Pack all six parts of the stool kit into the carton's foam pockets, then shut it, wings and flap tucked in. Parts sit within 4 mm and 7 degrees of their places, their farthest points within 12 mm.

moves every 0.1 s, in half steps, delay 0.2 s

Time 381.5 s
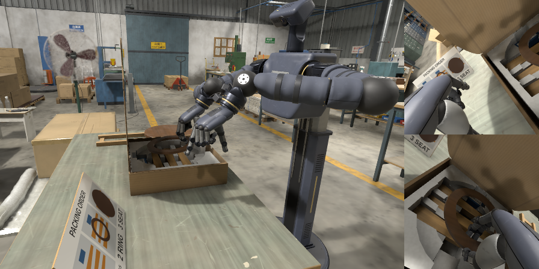C517 R491578484507600502404507471018t515532623i523565625m506565625r489542556l478542551e502545570 L505565425500600500595500530071t515512623i515394624m506457574r490460566l479461560e603519401

R500506500498498501500
hold
hold
R500500500
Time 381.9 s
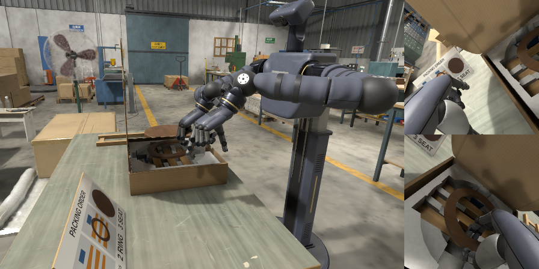C517 R491581484507600502405507471018t515532623i523565625m506565625r489542556l478542551e502546570 L505565425500600500595500530071t515512623i515394624m506457574r490460566l479461560e603519401

R498506501
R498520501503500501500
R498532501
R500534500
R500532500
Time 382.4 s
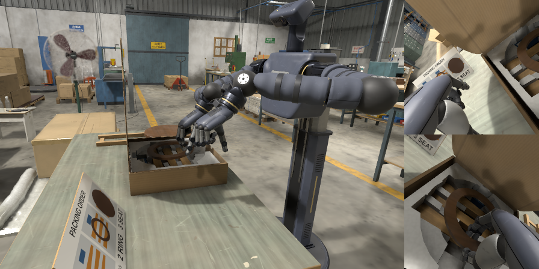C517 R490584484506600503405507471018t515532623i523565625m506565625r489542556l478542551e503548570 L505565425500600500595500530071t515512623i515394624m506457574r490460566l479461560e603519401

R501530502t501516495i499490497m499490496r500501500
R501526502498500501500
R500514500
hold
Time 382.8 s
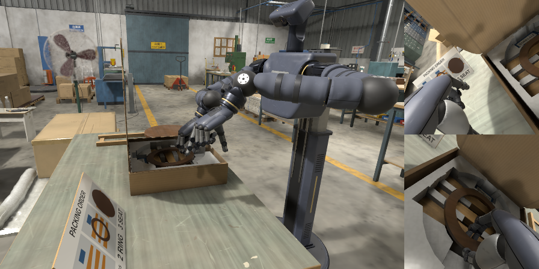C517 R490590484506600503405507471018t515532623i523565625m506565625r489543556l478542551e504550570 L505565425500600500595500530071t515512623i515394624m506457574r490460566l479461560e603519401

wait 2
Rt501509498i499495499m500495498
Rt500501500i500499500m500499500
Rt500499500i500502500m500502500
Rt500498500i500503500m500503500
Rt500497500i500504500m500504500
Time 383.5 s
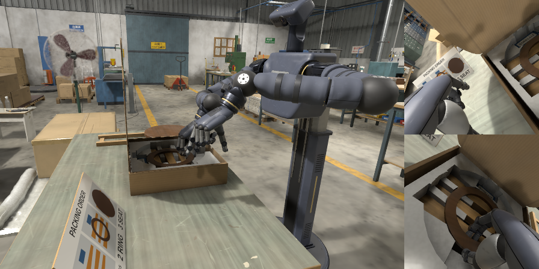C517 R490592484506600502405506471020t515529624i523564625m506565625r490543556l478542551e504551571 L505565425500600500595500530071t515512623i515394624m506457574r490460566l479461560e603519401

Rt500497500i500504500m500504500
Ri500504500m500502500
Ri500503500
Ri500502500
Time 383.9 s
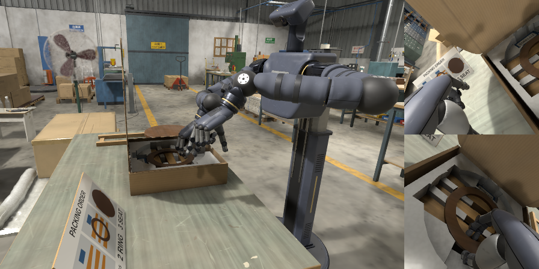C517 R490592484506600502405506471028t515526624i523569625m506570625r490543556l478542551e504551571 L505565425500600500595500530071t515512623i515394624m506457574r490460566l479461560e603519401

hold
R500490500
R500468500
R500452500t500498500m500501500r500498503l501498502
R500446500r500497504l500499503e488472496
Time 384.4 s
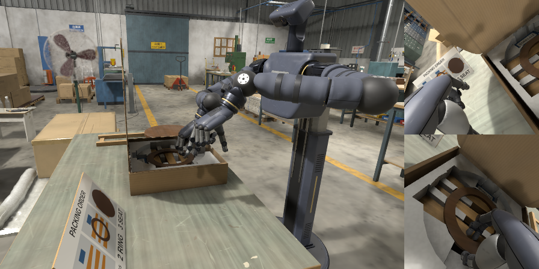C517 R490589484506600502405506471029t515526624i523571625m506570625r490543556l478542551e504550571 L505565425500600500595500530071t515512623i515394624m506457574r490460566l479461560e603519401

R497456514t500498500r500498507l501498506 L498500511
R489472534 L492502529
R482484560t501499500r500500504l500500503 L482506554503500501500
R473486583m501500500l500500502 L476508577
